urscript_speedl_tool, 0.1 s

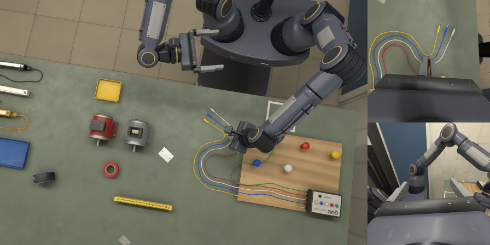R 101 905 371, 99 7 10, 10 -5 -99, 110. L 174 1148 116, -32 94 15, 41 0 91, 6. Base. Camera 2056, -1 99 15, 100 1 0

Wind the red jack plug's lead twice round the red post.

speedl(in_tool([0.000, 0.000, 0.000, 0.00, 0.00, 0.00]), a=5) # right
rq_move(0) # right
speedl(in_tool([-0.162, -0.164, -0.018, 0.24, 0.11, -0.42]), a=5) # left
rq_move(254) # left
set_base([0.000, 0.000, 0.00])
